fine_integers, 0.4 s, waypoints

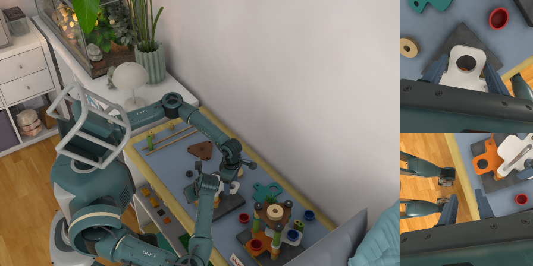R 376 -30 222, -14 48 -86, 96 28 0, 34. L 534 76 126, 0 0 -100, -60 -80 0, 69. Base. Camera 250 -1042 1480, 11 73 -68, 98 -18 -3
37637,-3045,22235,-16133,-21502,-4359,3382,53373,7629,12633,-29821,9859,9,6879,0,0,0

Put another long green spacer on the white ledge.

37630,-3042,22231,-16130,-21500,-4356,3382,53373,7614,13543,-29814,9868,-30,7669,10,-9,-1
